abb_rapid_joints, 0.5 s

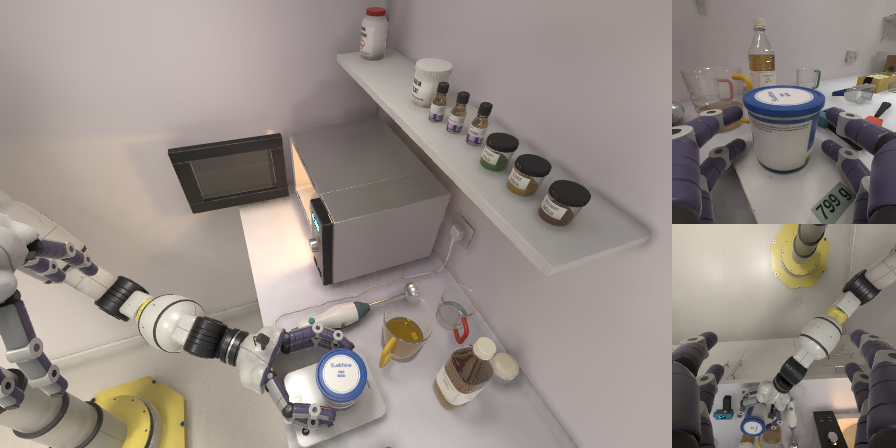R joints 106 26 -62 113 119 -114 3, 449 -129 309, 0 0 -100, -7 100 0, 202, tips 29 -117 235, 29 116 235, -29 116 235, -29 -116 235. L joints 33 -14 -37 82 -15 -35 112, 933 -238 28, 88 -47 -10, -47 -88 -1, 128, tips 29 77 235, 29 -77 235, -29 -77 235, -29 77 235. Torso joints 609. Camera 869 -503 842, 16 68 -71, 98 -22 1
T_ROB_R: MoveAbsJ [106.3,26.3,-62.5,113.1,119.5,-114.2,2.7], vmax, fine, tool0;
T_ROB_R: g_MoveTo 201.7;
T_ROB_R: Set_thumb [29.5,-116.6,234.6];
T_ROB_R: Set_index [29.5,116.4,234.7];
T_ROB_R: Set_middle [-29.5,116.4,234.7];
T_ROB_R: Set_ring [-29.5,-116.4,234.7];
T_ROB_L: MoveAbsJ [32.6,-13.9,-36.5,82.3,-14.9,-34.6,112.2], vmax, fine, tool0;
T_ROB_L: g_MoveTo 128.1;
T_ROB_L: Set_thumb [29.2,76.7,234.6];
T_ROB_L: Set_index [29.5,-77.0,234.9];
T_ROB_L: Set_middle [-29.5,-77.1,234.7];
T_ROB_L: Set_ring [-29.5,77.3,234.8];
Set_torso [609.4];

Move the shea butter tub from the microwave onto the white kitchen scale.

T_ROB_R: MoveAbsJ [106.3,26.2,-62.5,113.0,119.5,-114.3,2.7], vmax, fine, tool0;
T_ROB_R: Set_index [29.5,116.3,234.7];
T_ROB_R: Set_middle [-29.5,116.3,234.7];
T_ROB_R: Set_ring [-29.5,-116.3,234.7];
T_ROB_L: MoveAbsJ [29.0,-10.8,-38.8,95.8,-13.5,-43.7,110.9], vmax, fine, tool0;
T_ROB_L: g_MoveTo 127.8;
T_ROB_L: Set_thumb [29.2,76.6,234.7];
T_ROB_L: Set_index [29.5,-76.5,234.9];
T_ROB_L: Set_middle [-29.5,-76.4,234.7];
T_ROB_L: Set_ring [-29.5,77.1,234.9];
